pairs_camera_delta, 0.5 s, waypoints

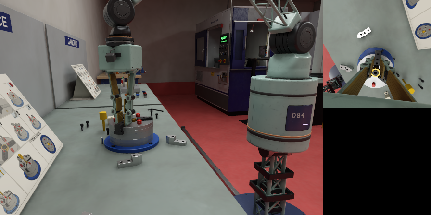R -131 35 752, 1 98 21, -93 -7 35, 22. Camera 307, -1 -98 -22

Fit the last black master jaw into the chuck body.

position x=+4 y=-4 z=+11 rotation rx=+0.3 ry=-0.3 rz=-0.5 grip=-10
